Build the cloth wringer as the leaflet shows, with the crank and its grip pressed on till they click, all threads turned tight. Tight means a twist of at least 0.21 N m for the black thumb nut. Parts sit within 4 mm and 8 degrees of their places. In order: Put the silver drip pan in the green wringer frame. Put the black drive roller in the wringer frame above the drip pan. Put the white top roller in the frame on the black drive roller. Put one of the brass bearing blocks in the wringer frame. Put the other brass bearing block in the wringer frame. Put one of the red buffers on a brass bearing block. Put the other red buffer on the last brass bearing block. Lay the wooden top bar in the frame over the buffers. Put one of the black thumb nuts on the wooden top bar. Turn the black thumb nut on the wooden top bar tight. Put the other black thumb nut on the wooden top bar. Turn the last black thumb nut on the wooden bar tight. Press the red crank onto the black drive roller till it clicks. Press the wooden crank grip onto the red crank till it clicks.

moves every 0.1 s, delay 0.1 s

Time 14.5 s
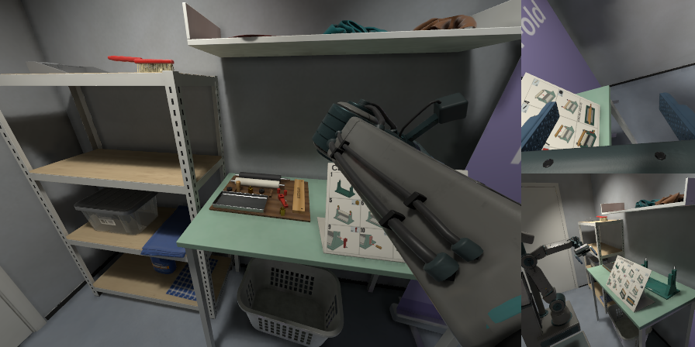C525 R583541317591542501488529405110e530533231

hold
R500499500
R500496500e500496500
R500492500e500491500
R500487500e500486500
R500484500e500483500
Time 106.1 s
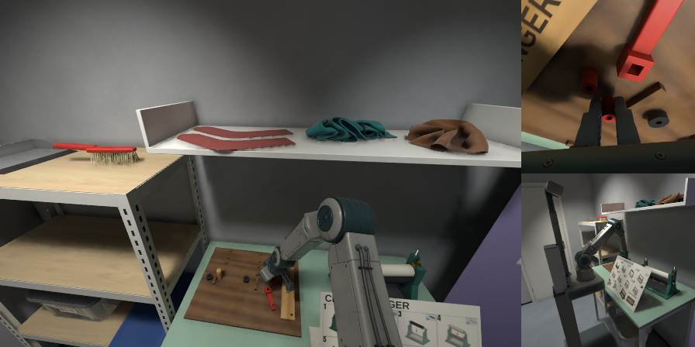C525 R506692393473591533423501436013e546565330

R531457495501510494500
R544456492501514492500
R553458491501517492500
R557460490501519493500
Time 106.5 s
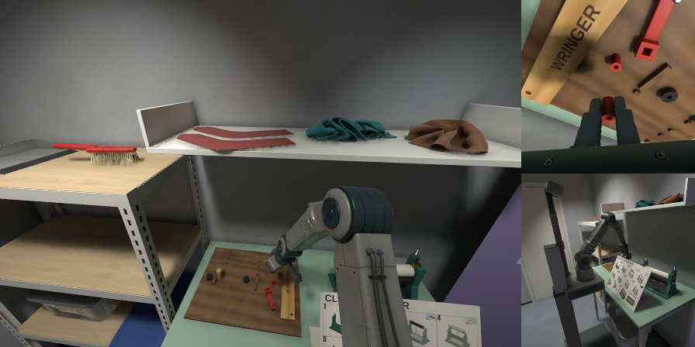C525 R521674390487592538414508450013e541549315

R560466488500519496500
R562471485499519500500
R563474484499518502500
R563475484500516503500
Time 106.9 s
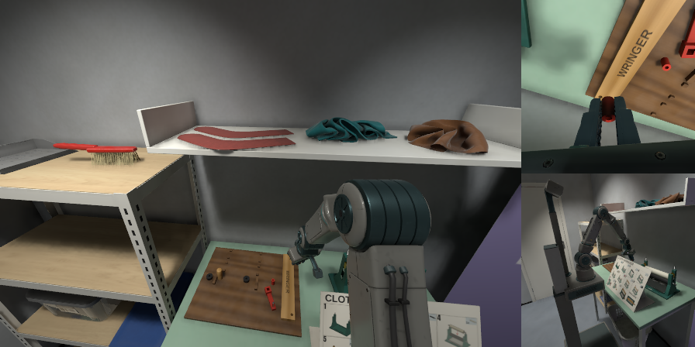C525 R546660384501592539404511476013e545541301

R562476484501514505500
R561477484502513506500
R556480486502510506500
R547483489502506505500
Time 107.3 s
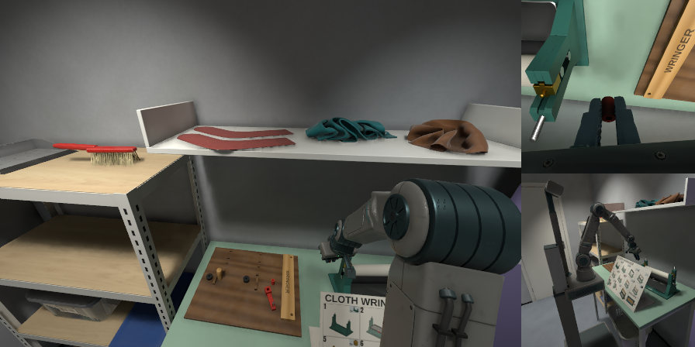C525 R572650378502591541400504496013e557537290

R534489494502503503500
R522496499501502502500
R510505505
R503509509
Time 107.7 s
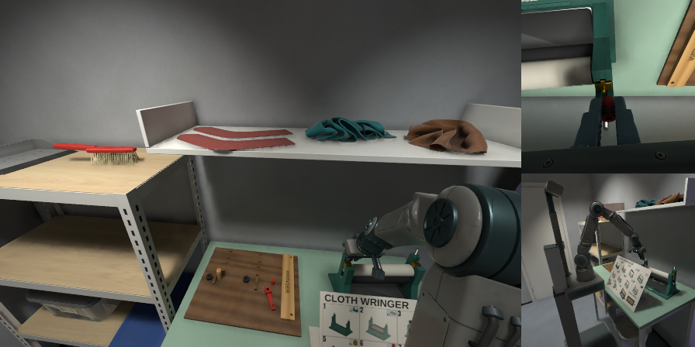C525 R585646376500591542400500501013e562537289

R500507508
hold
hold
hold
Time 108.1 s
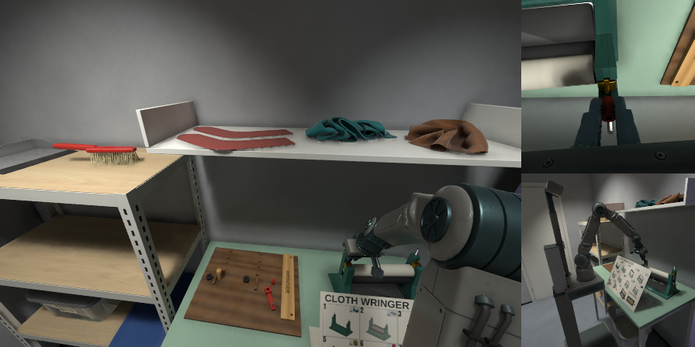C525 R585648378500591542400500501013e563538291

hold
R500502501
R500504501
R500506502
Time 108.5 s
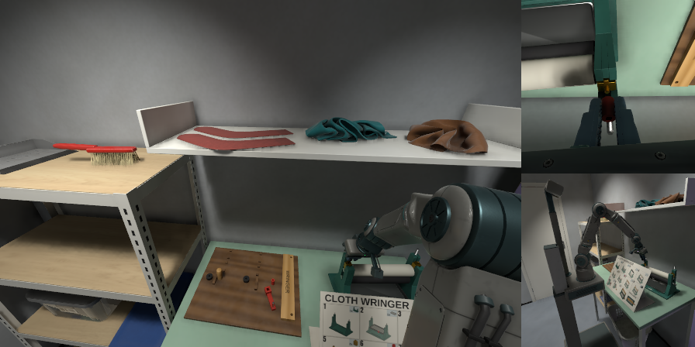C525 R585649378500591542400500501013e564539291

R500506502
R501505502
R501505502
R500506501
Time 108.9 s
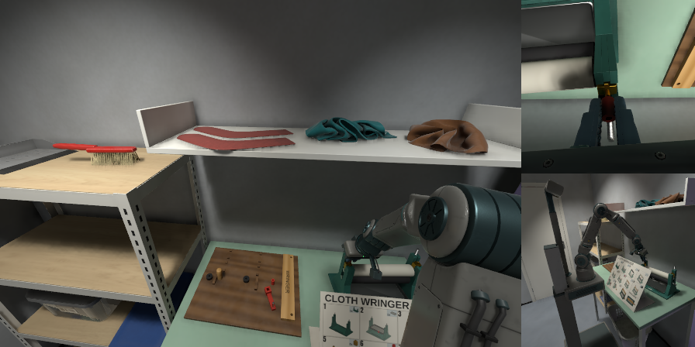C525 R586652379500591542400500501013e565540293

R500506500
R500506500
R500506500
R500506500
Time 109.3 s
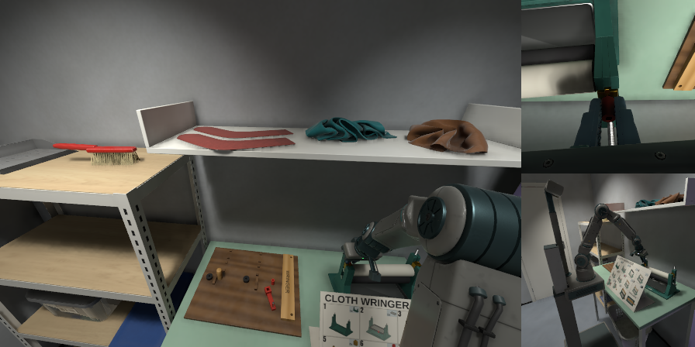C525 R586654379500591542400500501013e566541295

R500504500
hold
hold
hold
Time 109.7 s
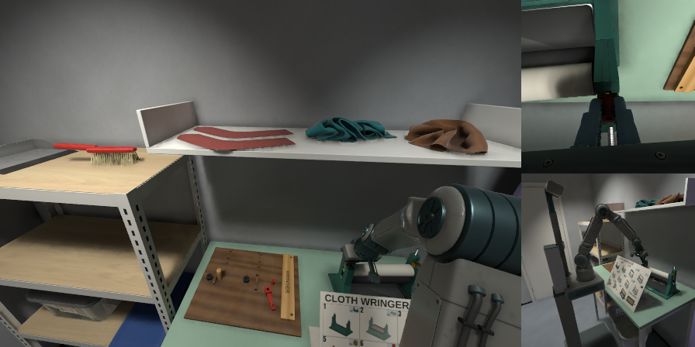C525 R586655379500591542400500501013e566541295

hold
hold
hold
hold
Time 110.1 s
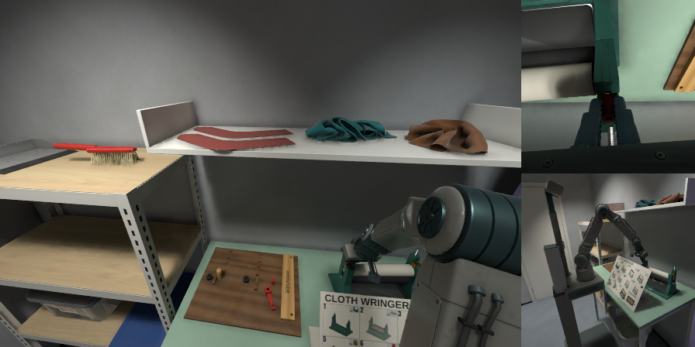C525 R586655379500591542400500501013e566541295

hold
hold
hold
hold
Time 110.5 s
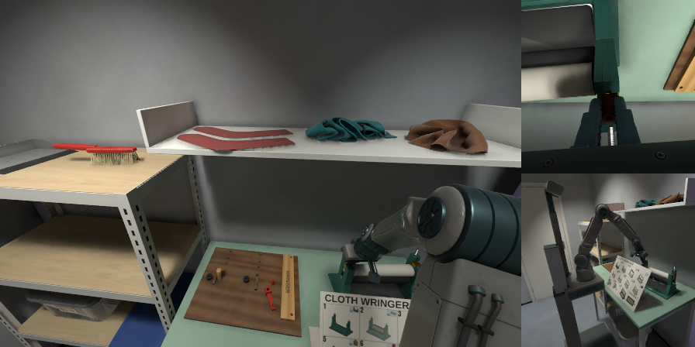C525 R586655379500591542400500501013e566541295

hold
hold
hold
hold
hold
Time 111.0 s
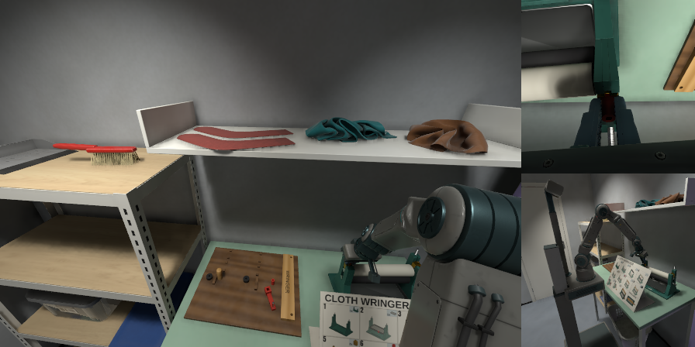C525 R586655379500591542400500501013e566541295

hold
hold
hold
hold
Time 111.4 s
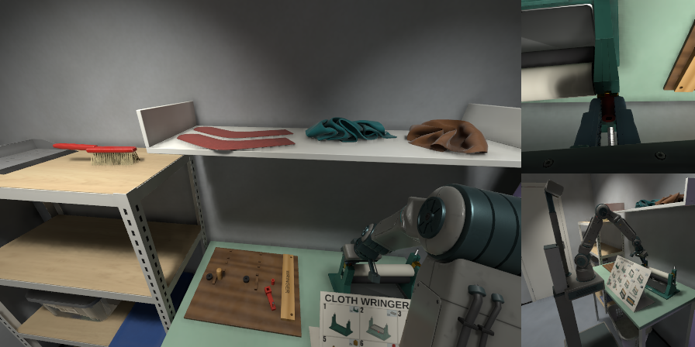C525 R586655379500591542400500501013e566541295

hold
hold
hold
hold
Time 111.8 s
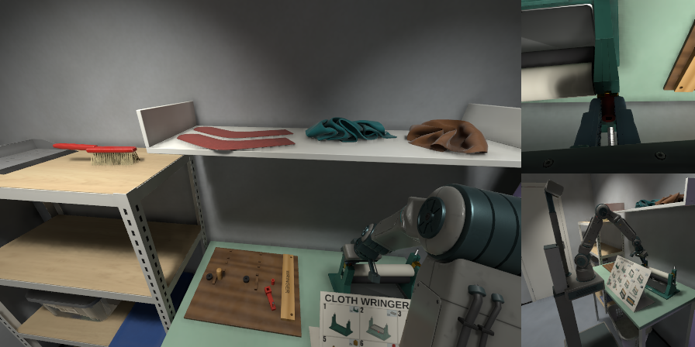C525 R586655379500591542400500501013e566541295

hold
hold
hold
hold
hold
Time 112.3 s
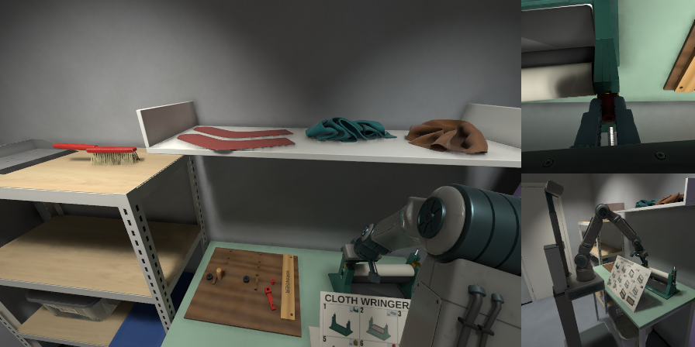C525 R586655379500591542400500501013e566541295

hold
hold
hold
hold
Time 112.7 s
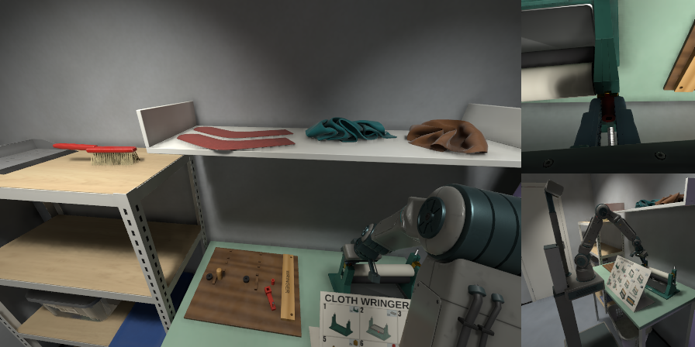C525 R586655379500591542400500501013e566541295

hold
hold
hold
hold
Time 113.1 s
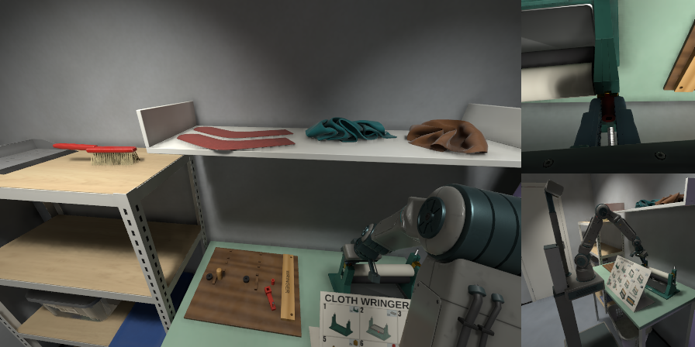C525 R586655379500591542400500501013e566541295

hold
hold
R500501500500500500513
hold
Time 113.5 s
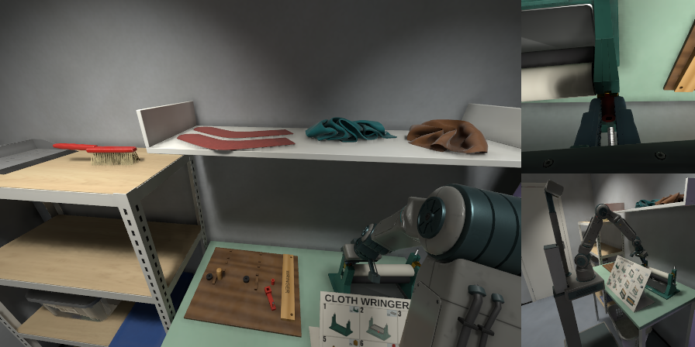C525 R586655379500591542400500501016e566541295

hold
hold
R500497499
R500490496
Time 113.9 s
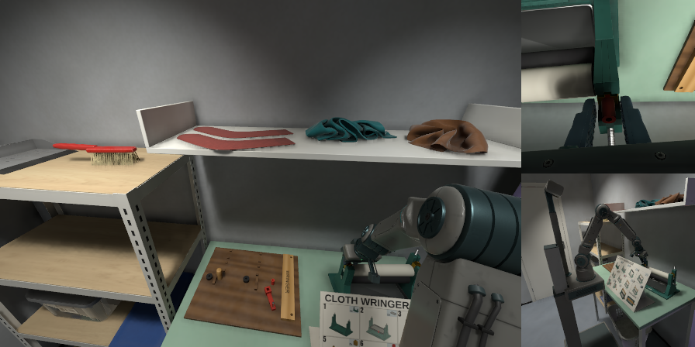C525 R586655379500591542400500501026e566541295

R499484494
R496484493
R490488494499500499500
R477493494498501498500
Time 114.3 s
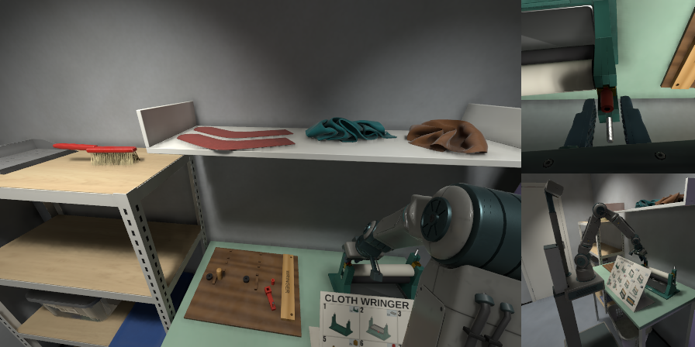C525 R584649377501591542400500501026e562538290

R461496494498502498500
R447498493498504498500
R439501493497505500500
R434505495498505503500
